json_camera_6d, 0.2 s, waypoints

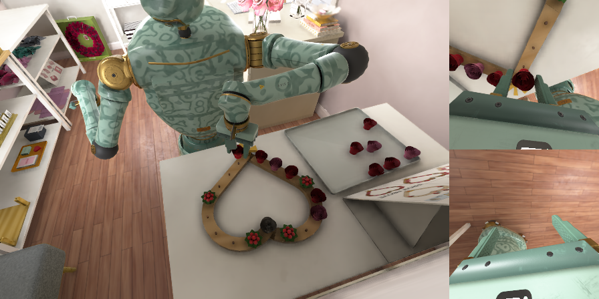R -613 -152 1084, -3 51 86, -51 -75 42, 110. L 42 7 676, 7 63 78, -91 -28 31, 46. Base. Camera 1398, -6 -64 -77
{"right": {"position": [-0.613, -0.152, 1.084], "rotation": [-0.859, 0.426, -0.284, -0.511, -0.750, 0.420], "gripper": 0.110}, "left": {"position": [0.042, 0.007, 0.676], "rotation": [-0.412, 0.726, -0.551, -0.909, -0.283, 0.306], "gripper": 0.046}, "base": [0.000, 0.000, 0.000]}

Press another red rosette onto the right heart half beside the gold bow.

{"right": {"position": [-0.613, -0.152, 1.084], "rotation": [-0.859, 0.426, -0.283, -0.511, -0.750, 0.420], "gripper": 0.110}, "left": {"position": [0.043, 0.014, 0.688], "rotation": [-0.411, 0.726, -0.551, -0.909, -0.283, 0.306], "gripper": 0.035}, "base": [0.000, 0.000, 0.000]}
